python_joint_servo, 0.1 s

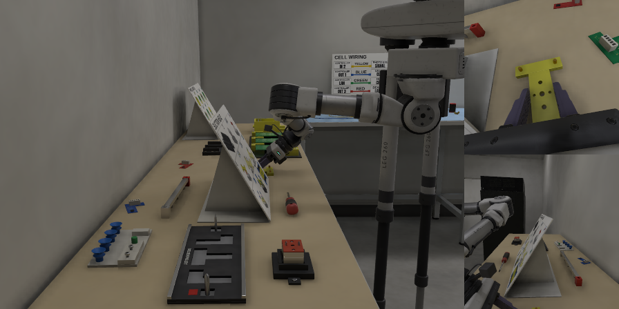R joints 44 98 111 110 135 91 -120, 325 -569 16, 57 -51 -64, -66 -75 0, 40. Torso joints 631. Base. Camera 1457 671 436, -62 -75 -21, -77 64 -2
arm.servo_j([0.763, 1.704, 1.938, 1.925, 2.364, 1.581, -2.102])
arm.gripper.move(0.040)
torso.move(0.631)
base.move(0.000, 0.000, 0.000)

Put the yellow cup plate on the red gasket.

arm.servo_j([0.750, 1.748, 1.906, 1.947, 2.323, 1.583, -2.082])
arm.gripper.move(0.030)
